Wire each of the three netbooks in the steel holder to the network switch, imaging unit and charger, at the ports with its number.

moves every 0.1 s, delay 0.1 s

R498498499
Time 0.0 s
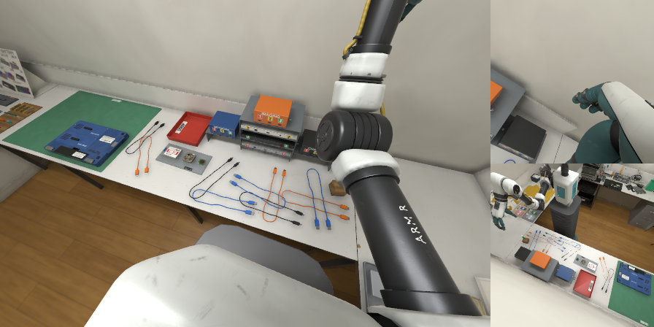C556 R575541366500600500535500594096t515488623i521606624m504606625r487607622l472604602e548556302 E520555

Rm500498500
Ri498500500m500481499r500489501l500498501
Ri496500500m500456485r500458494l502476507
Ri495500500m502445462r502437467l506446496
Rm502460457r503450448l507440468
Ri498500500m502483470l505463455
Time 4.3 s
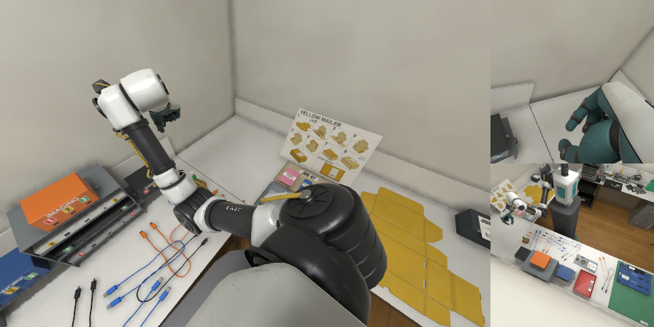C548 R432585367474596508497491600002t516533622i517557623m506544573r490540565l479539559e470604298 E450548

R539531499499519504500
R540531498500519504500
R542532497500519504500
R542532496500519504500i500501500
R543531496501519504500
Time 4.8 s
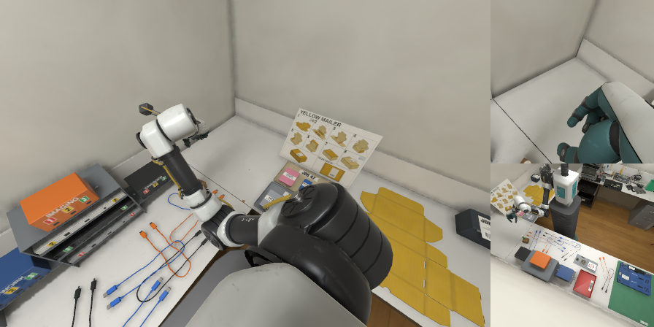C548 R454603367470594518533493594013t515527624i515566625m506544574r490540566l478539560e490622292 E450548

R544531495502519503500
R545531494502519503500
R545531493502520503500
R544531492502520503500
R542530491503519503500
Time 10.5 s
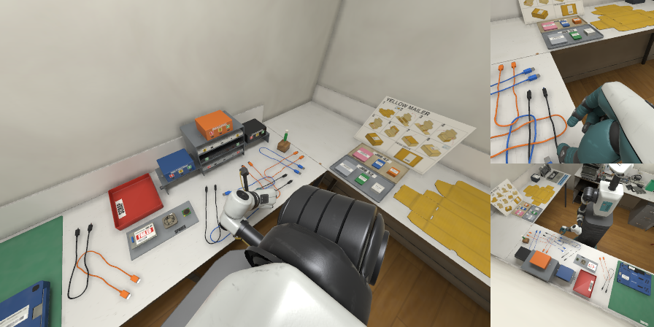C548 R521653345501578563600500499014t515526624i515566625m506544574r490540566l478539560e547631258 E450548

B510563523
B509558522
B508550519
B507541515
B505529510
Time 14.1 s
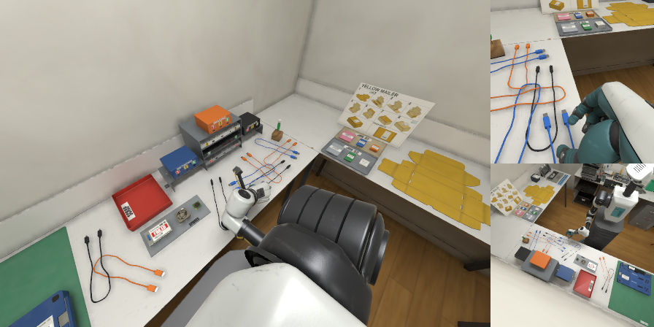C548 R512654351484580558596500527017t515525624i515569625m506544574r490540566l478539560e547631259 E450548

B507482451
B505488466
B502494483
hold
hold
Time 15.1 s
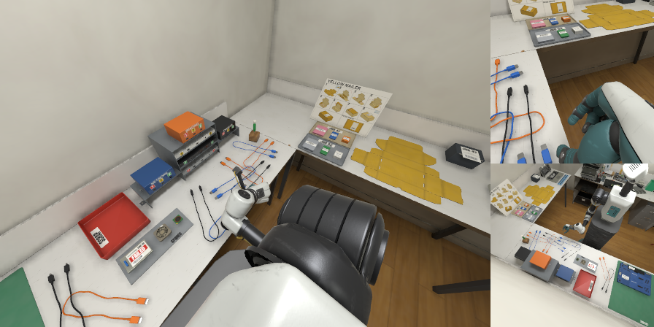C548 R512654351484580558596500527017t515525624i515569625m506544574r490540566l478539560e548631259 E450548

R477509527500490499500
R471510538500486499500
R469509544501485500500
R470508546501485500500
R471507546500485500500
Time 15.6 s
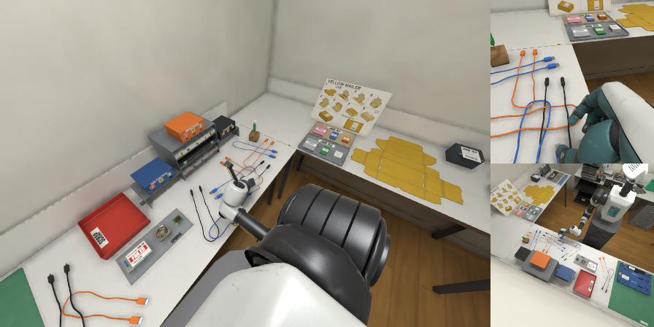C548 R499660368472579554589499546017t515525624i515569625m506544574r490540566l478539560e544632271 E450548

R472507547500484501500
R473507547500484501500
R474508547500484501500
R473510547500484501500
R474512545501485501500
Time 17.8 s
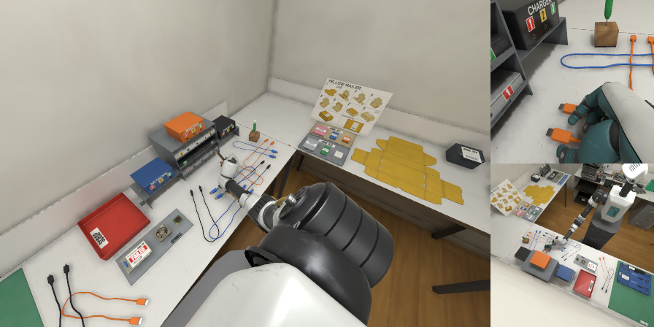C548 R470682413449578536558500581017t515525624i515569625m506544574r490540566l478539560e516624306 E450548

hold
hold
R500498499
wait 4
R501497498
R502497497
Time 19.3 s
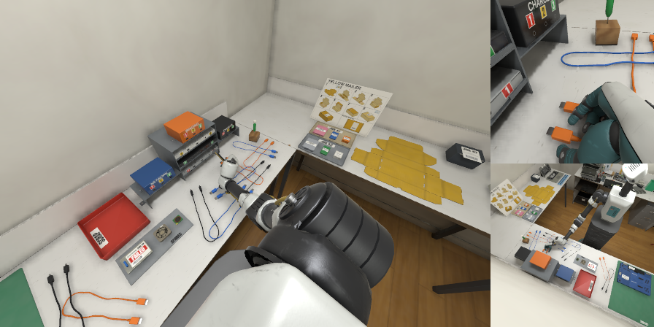C548 R469683413449578536558500581017t515525624i515569625m506544574r490540566l478539560e515624307 E450548

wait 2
R500500499
hold
R500500499
hold
R500500499
hold
Rt500504500i500495500
hold
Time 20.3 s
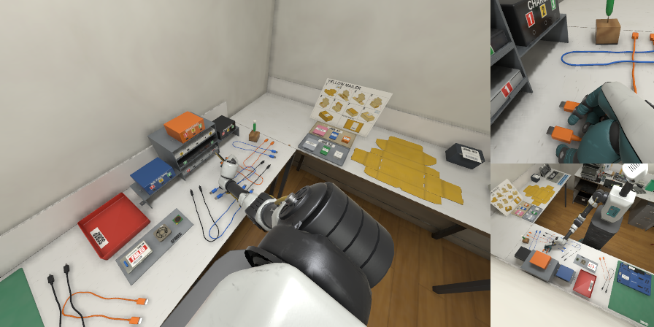C548 R469683413448578536558500581017t515525624i515569625m506544574r490540566l478539560e515623307 E450548

Rt500504500i500495500
Rt499504500i500494500
hold
Rt499503500i500493499
Rt499504500i500493500
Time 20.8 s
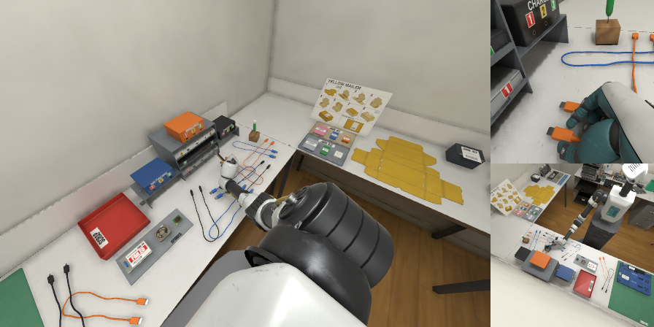C548 R469683413449578537558500581008t516530624i516563626m506543574r490540566l478539560e515623307 E450548

Ri500496500
Rt500504499i501495498
Rt501509497i502491496m500500497r500500497l501500498
Rt501514495i503487494
R500497498i502488495m500500497r500500497l501500497
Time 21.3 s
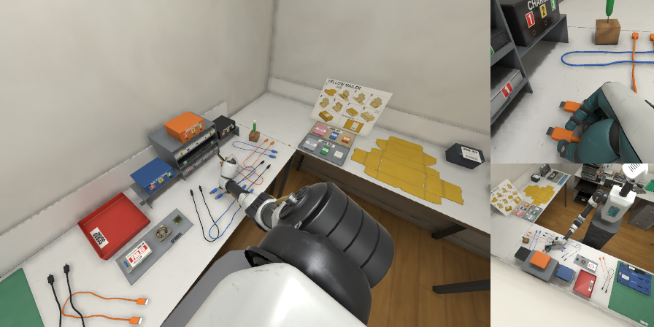C548 R469683413448578537558500581005t516531624i516559625m506544573r490540565l479539559e515623307 E450548

R500494499t500514496i502487496m500500497r500500497l501500497
R500494499t500512497i501489497m500500497r500500497
Rt500507498i500493498m500500497r500500497l500500498
Rt501505499i500494498m500500497r500500497l500500498
Rm500500497r500501498l500501498
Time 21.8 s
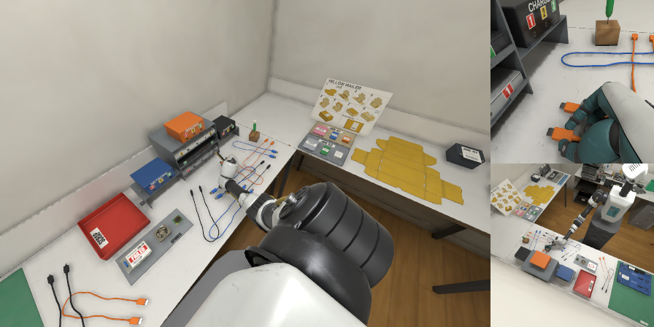C548 R469682413449578536558500581005t515532624i516559626m506544568r490540561l479539555e515624307 E450548

R500497499t501508498i501492498
R501492499501501500500t501512497i502489497m500501498r499501499l500501499
R503484498502502500500i502489496m500501498r499501498l500501499
R506471497503504501500t501513496i502487495m500501498
R509461495504506503500r500501498l500501499
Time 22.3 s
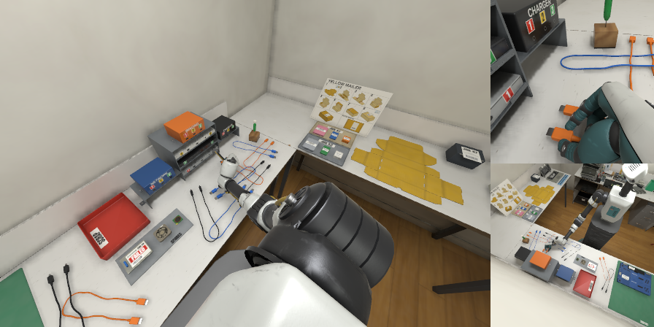C548 R470680413449577538559499580005t516532624i516559626m506545565r490541558l479541553e517624306 E450548

R510455495504507503500
R511455494504507503500t502516495i503485495m500500499r500501499l500501499
R511454495505507503500t502518494i503483493r500501499
R512455494505506503500t502521493i503480492
R512455494504506502500t503523491i504477490
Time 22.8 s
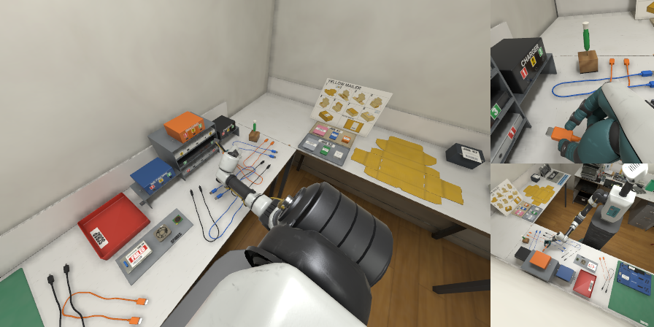C548 R475659411451572549568497573005t515532624i516558625m506545563r490542556l478542551e527626303 E450548

R513455494504506502500t503526490i505475489
R513456493504507502500t503527489i505474488
R514457493504507502500
R515457493505506502500
R515457493505506502500
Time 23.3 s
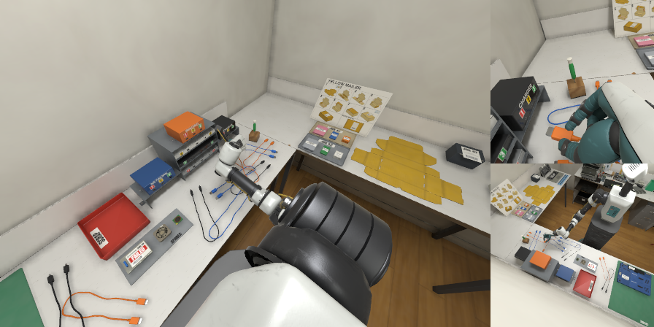C548 R482637409454566559576495564004t515533624i516558625m506545563r490543556l478542551e535625304 E450548

R515457493505506502500
R516457493505506501500t503523491i504476489
R517457494505506501500t503522492i504478491
R516457494505506501500t503518494i503481493
R516457494505506501500t502517495i503483494
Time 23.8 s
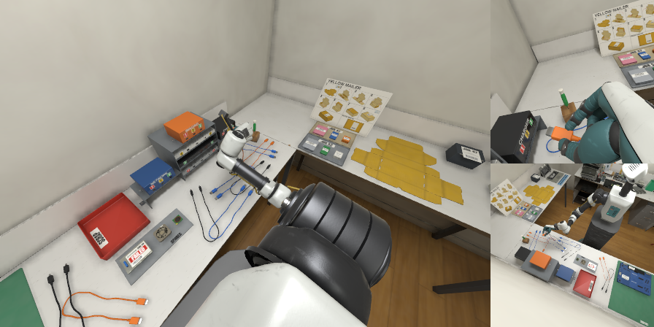C548 R491615406459559569583492556004t516533624i516558625m506545563r490543556l478542551e543621308 E450548

R516458493505506500500t501512497i502487496
R515457493505506500500t501513496i502486495
R514457494506506501500t502516495i503483494
R513456494506506501500t502519493i503481492
R512456494506505500500t502522492i504478490
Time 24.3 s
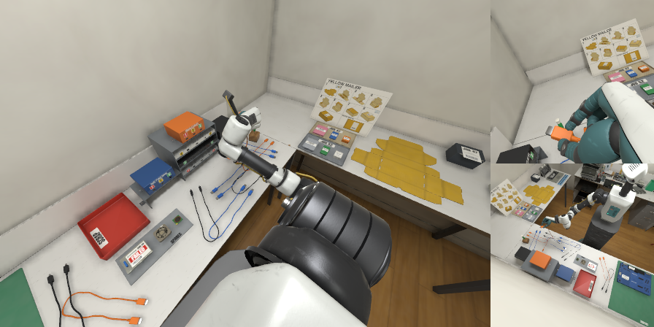C548 R500591403466551579589488545005t516532624i516559626m506545563r490543556l478542551e552611318 E450548

R511456494506504500500t503524491i505476489
R509456494507504500500t503527489i505474488
R507455494507503500500
R506454495507503500500
R504454495506502500500
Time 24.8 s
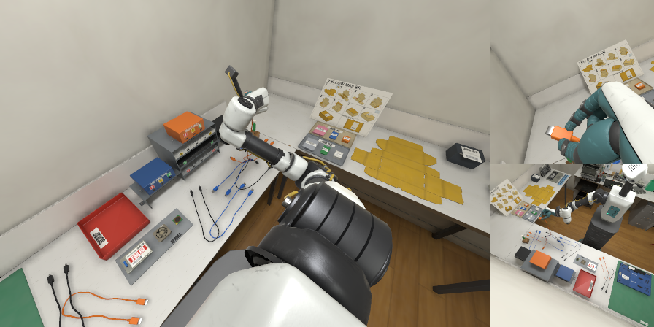C548 R505571401471542586591485538004t516532624i516558625m506545563r490543556l478542551e555602325 E450548

R503454495506502500500
R502453495507501501500
R501454495507500501500
R501453494506499501500
R501454494506499501500
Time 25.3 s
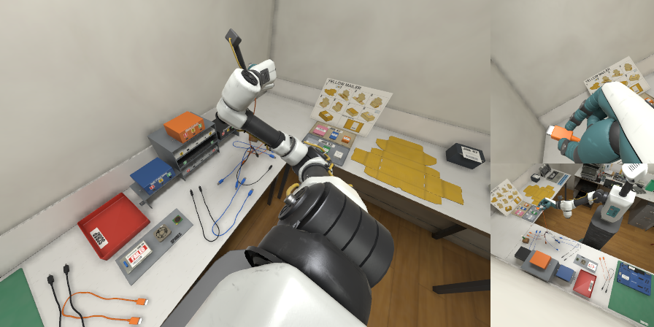C548 R508548399473532591592482534004t516533624i516558626m506545563r490543556l478542551e551595332 E450548

R501460495505499501500
R500468496504499501500
R500477496503499501500
R499483497502499501500
R499489497
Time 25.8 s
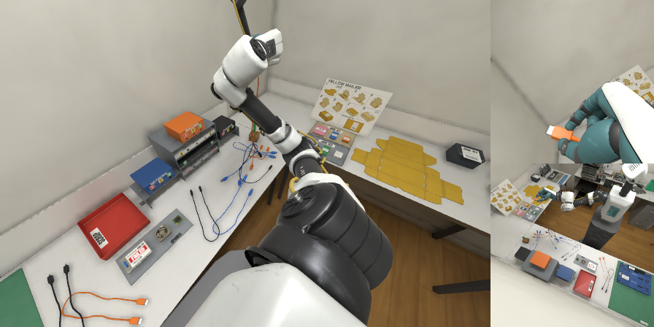C548 R510530397471525592592481534004t516533624i516558626m506545563r490543556l478542551e544589338 E450548

hold
hold
hold
hold
hold
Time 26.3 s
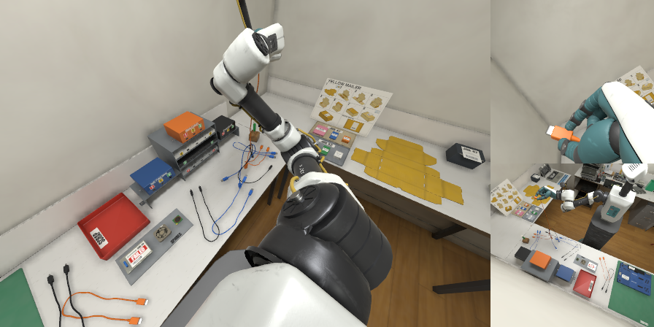C548 R510528397470524592592481535004t516533624i516558626m506545563r490543556l478542551e543589338 E450548

R496498498
hold
R496498499
R497497499
hold
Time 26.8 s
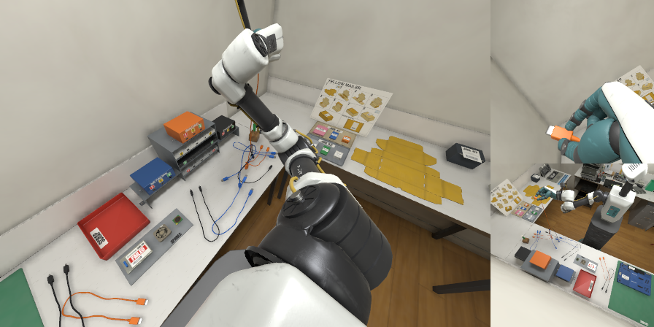C548 R509529397470524592592481535004t516533624i516558626m506545563r490543556l478542551e540591338 E450548

hold
hold
R501502500500502499500
R504507502500504497500
R510517506500507495500
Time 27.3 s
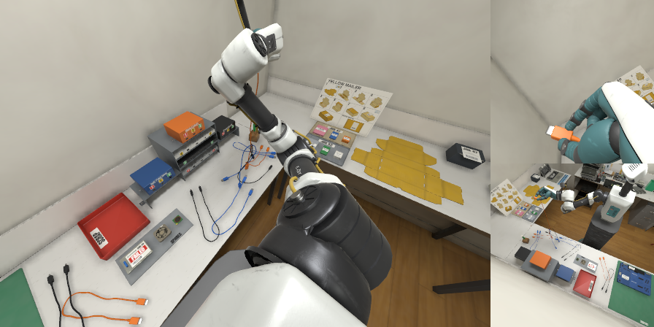C548 R509529397471524593592481534004t516533624i516558626m506545563r490543556l478542551e540591338 E450548

R513527509499510493500
R513534510498511492500
R509537509497509493500t502519493i504481492
R504539507496507495500t501512497i502488496
R500540505494504497500
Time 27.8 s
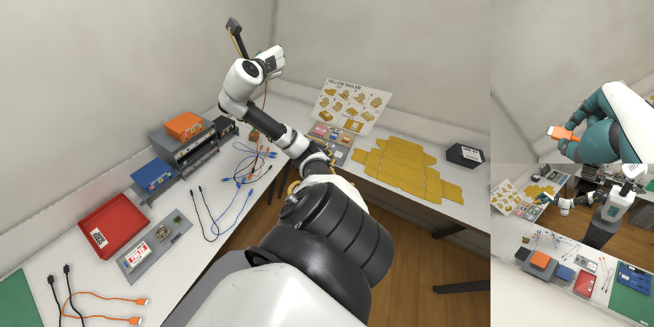C548 R516544402488529595593471520004t516533624i517558626m506545563r490543556l478542551e553592333 E450548

R494541503492501500500
R490541501490498501500t502513496
R485538499489496503500
R482537499489495503500
R479536499490494504500
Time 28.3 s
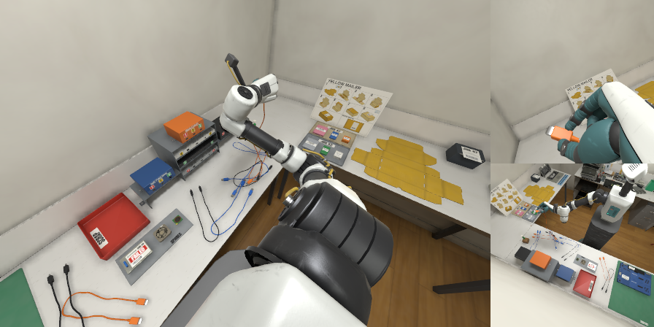C548 R514566404489542590593473524005t516532625i516559626m506545563r490543556l478542551e552601327 E450548

R479537499490493504500
R479537499489492504500
R481537499489492503500
R482537499490492503500
R484538498490492502500
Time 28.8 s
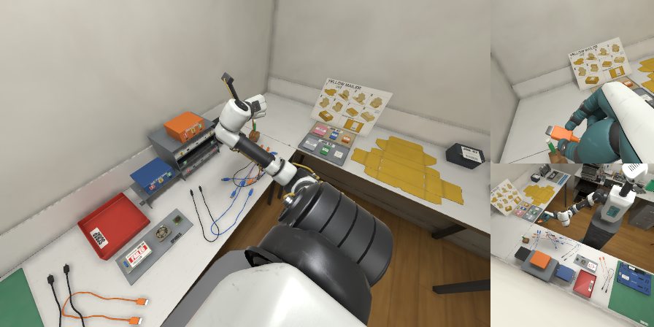C548 R503588404474558577591486540005t516532624i516559626m506545563r490543556l478542551e546612320 E450548

R486539496490491502500
R488539495491491502500t501514495i502486495
R489540493491492502500
R491540493490493501500t501513496i502487496
R492533494491493501500
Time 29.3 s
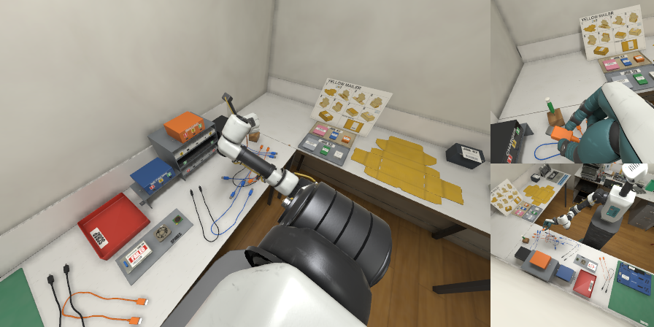C548 R496607402463567564585496553005t516532624i516559626m506545563r490543556l478542551e549615315 E450548

R494526495493494501500t501514496i502486495
R496519496495496500500t501512496i502487495
R497513497497497500500
R498506498
hold
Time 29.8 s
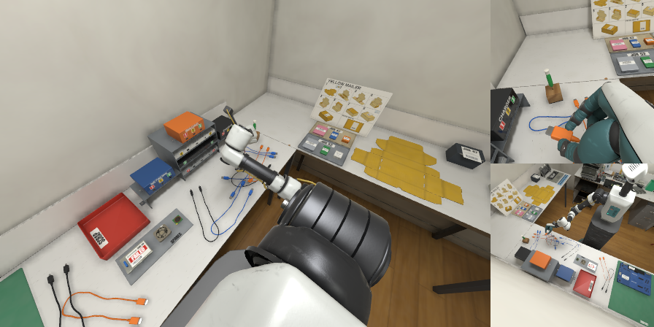C548 R494621399457574552580504560005t516532624i516558626m506545563r490543556l478542551e551616311 E450548

R499498499500500500500
hold
hold
hold
R500498500
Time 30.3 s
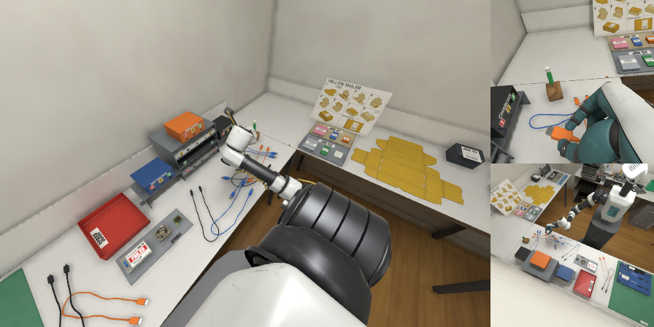C548 R494622399457574552579504561005t516532624i516558625m506545563r490543556l478542551e552616311 E450548

hold
hold
hold
hold
hold
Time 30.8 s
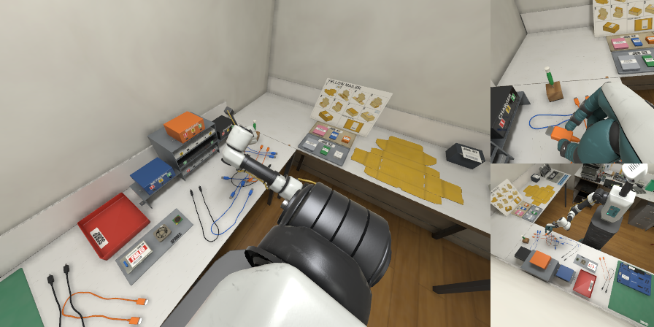C548 R494622400457574552579504561005t516532624i516558625m506545563r490543556l478542551e552616311 E450548

hold
hold
hold
hold
hold
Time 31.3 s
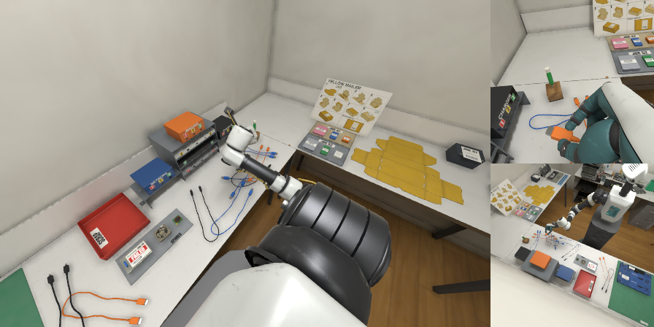C548 R494622400457574552579504561005t516532624i516558625m506545563r490543556l478542551e552616311 E450548

hold
hold
hold
hold
hold
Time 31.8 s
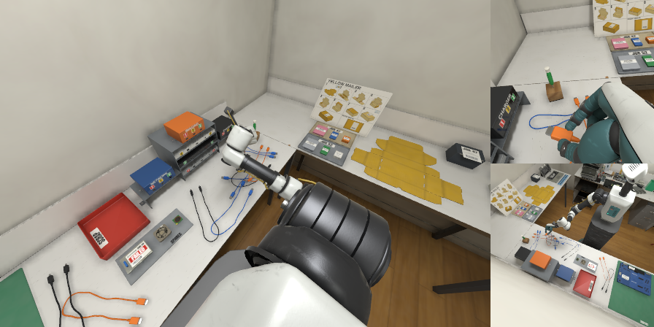C548 R494622400457574552579504561005t516532624i516558625m506545563r490543556l478542551e552616311 E450548

hold
hold
hold
hold
hold
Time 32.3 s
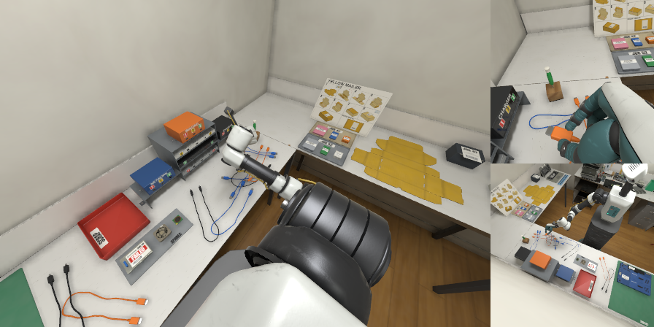C548 R494622400457574552579504561005t516532624i516558625m506545563r490543556l478542551e552616311 E450548

hold
hold
hold
hold
hold
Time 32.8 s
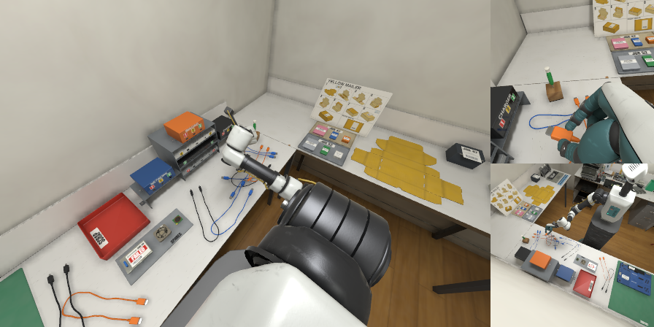C548 R494622400457574552579504561005t516532624i516558625m506545563r490543556l478542551e552616311 E450548

hold
hold
hold
hold
hold
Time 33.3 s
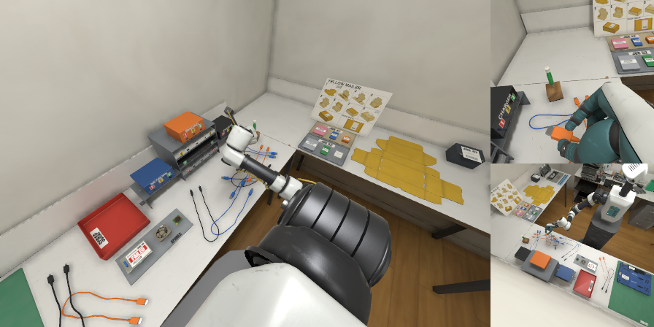C548 R494622400457574552579504561005t516532624i516558625m506545563r490543556l478542551e552616311 E450548

hold
Rt500513497
hold
hold
hold
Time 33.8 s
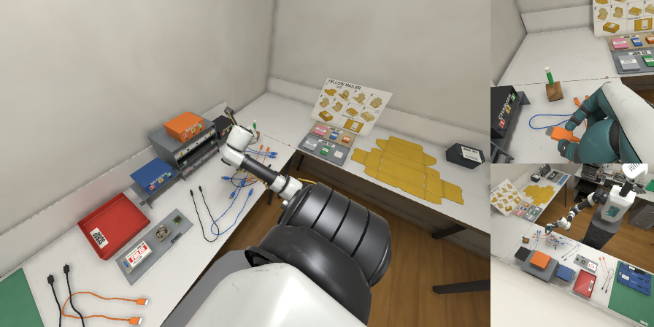C548 R494622400457574552579504561005t515532624i516558625m506545563r490543556l478542551e552616311 E450548

hold
hold
hold
hold
hold
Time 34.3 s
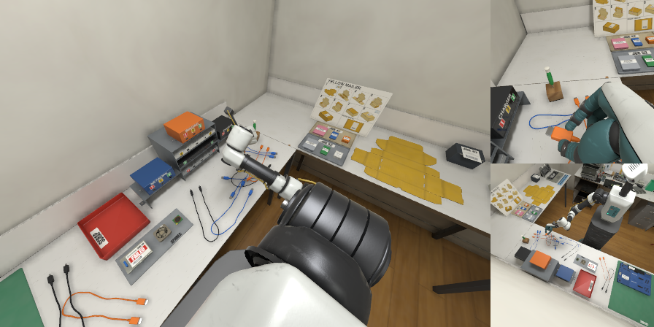C548 R494622400457574552579504561005t515532625i516558625m506545563r490543556l478542551e552616311 E450548

hold
B500500503
B499499515
B498497533
B497495551
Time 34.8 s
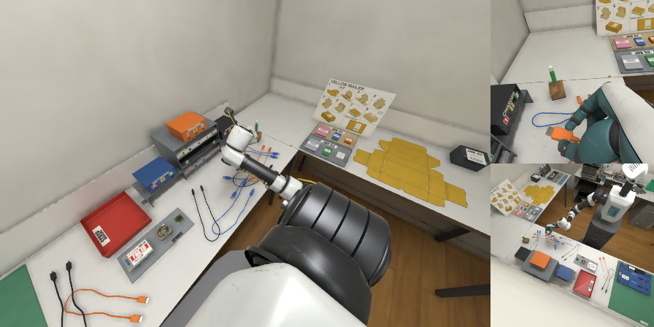C548 R494622400457574552579504561005t515532625i516558625m506545563r490543556l478542551e553616311 E450548

B497494560
B496493562
B497494553
B498496538
B499499518
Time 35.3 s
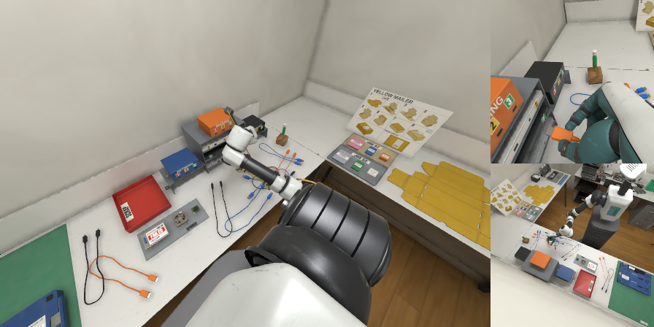C548 R494622399457574552579504561005t515532625i516558625m506545563r490543556l478542551e553616310 E450548

hold
hold
hold
Rt502513496i502488496
hold
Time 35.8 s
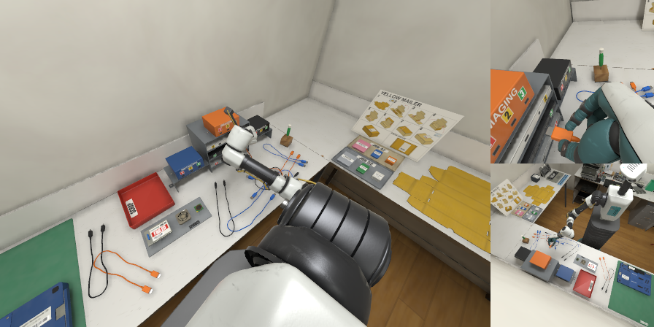C548 R494622400457574552579504561005t515532625i516558625m506545563r490543556l478542551e552616312 E450548

hold
hold
hold
hold
R499506503
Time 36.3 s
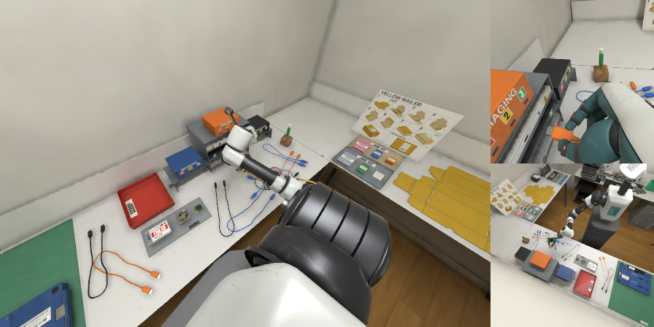C548 R494622400457574552579504561005t515532624i516559626m506545563r490543556l478542551e552616311 E450548

R498516508500501500500t502512496i502488496
R497531509499501499500i502489496
R496542508498500498500
R496548507498500498500i502488496
R495549507498500498500t501511497i502489496
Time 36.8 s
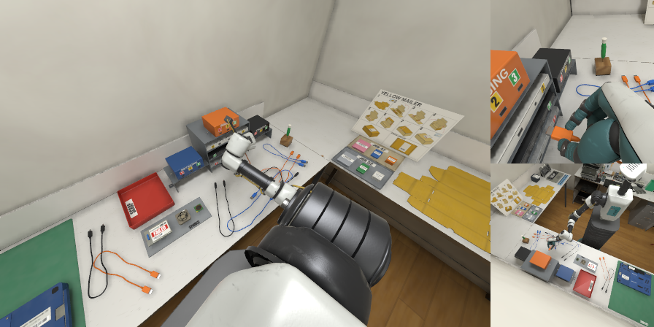C548 R493636403458576550580504560005t516532624i516559626m506545563r490543556l478542551e547620308 E450548

R494548507t501513496i502487495
R493548507499500499500t501515495i502484494
R494549505498500498500t502518494i503483493
R495546503498499498500t502520493i503481492
R494537505t502522492i504479491
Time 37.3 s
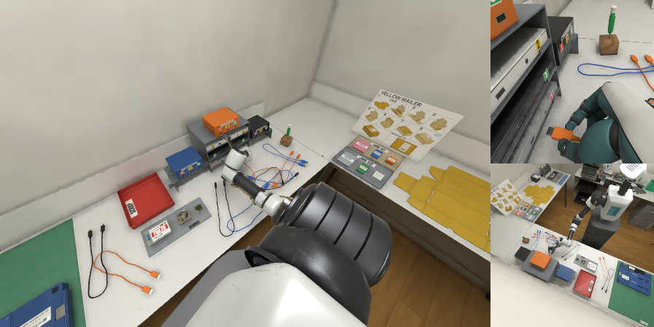C548 R490662407460578548580504560005t516532624i516558625m506545563r490543556l478542551e536626303 E450548

R492526508t502523492i504478491
R491514509500500500500
R493507507t504522492i500477490
R495501504t503515495i499483493
Rt503510497i500489496
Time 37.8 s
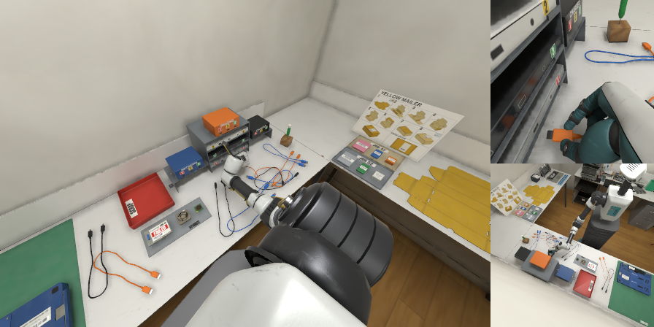C548 R487673411460579547579504561004t513533624i516558625m506545563r490543556l478542551e527626304 E450548

hold
hold
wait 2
R501498500
R502498500
hold
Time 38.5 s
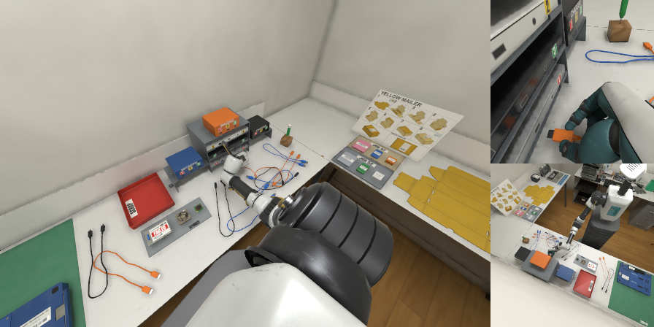C548 R487673411460579547579504561005t513532624i516558625m506545563r490543556l478542551e526626304 E450548

hold
hold
R497498500499503501500
R495498502499505502500
R494498504499506502500
R495498505499505502500
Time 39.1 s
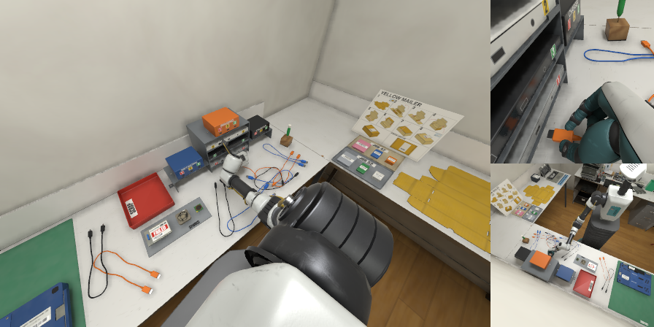C548 R486673412461579547581505558005t513532624i516558625m506545563r490543556l478542551e524625305 E450548

R496498504
R496498503
R497498502500501500500
R497498502
R497498502
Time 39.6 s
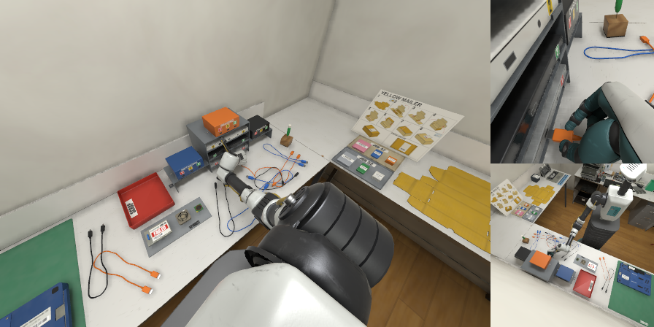C548 R484673415462579548584507554005t513532624i516558625m506545563r490543556l478542551e520624307 E450548

R497498501500501500500
hold
Rt503512497i501488496
Rt503514496i502485495
Rt504517495i503483494
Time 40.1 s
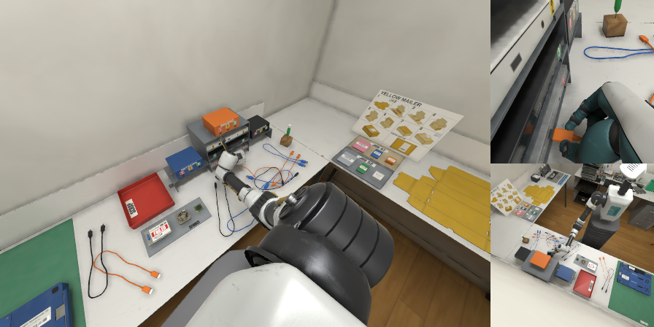C548 R483673415462579549585508553005t513532624i516558625m506545563r490543556l478542551e518623308 E450548

R498499500t504523492i504478491
R496499500502501501500t506535484i507466482m500500501r500500501l501499501
R492499500503502501500t508544476i509458472
R490499500504506502500
R489499502504509502500i510456471r500501499l500500499
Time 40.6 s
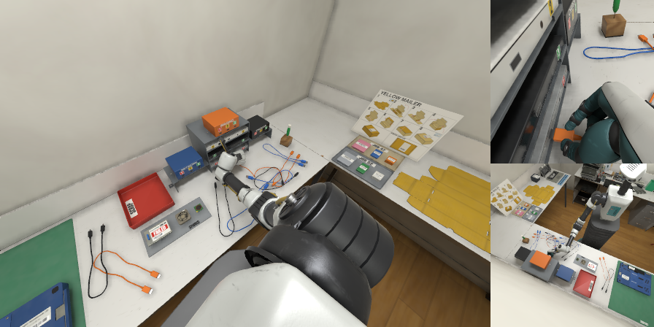C548 R483673416463578551585507552003t512534623i516559626m506545563r490543557l479541552e517623308 E450548

R489499503504508502500t510538479i511453469m500500499
R489499505504506502500t511534481i512450467
Rt510532480i510457471
hold
hold
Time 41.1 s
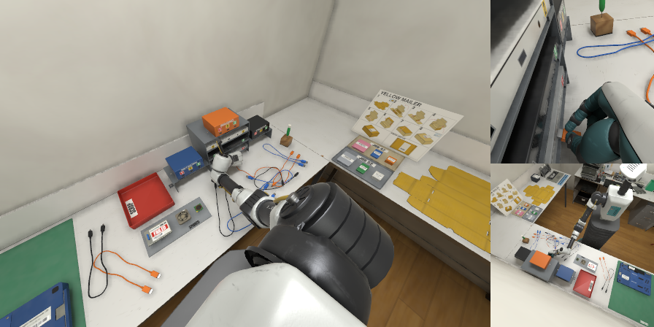C548 R480673417468574559591507541000t511544621i516558625m506545563r490543556l478541551e510621309 E450548

hold
R498497499t509531481i509457472
R501497495t509527485i508462477m500500501r499499501l500500501
R506497490t506509496i503481491m500499505r500498504
R511492485t504486503i500504499m500498509r500498508l501498504
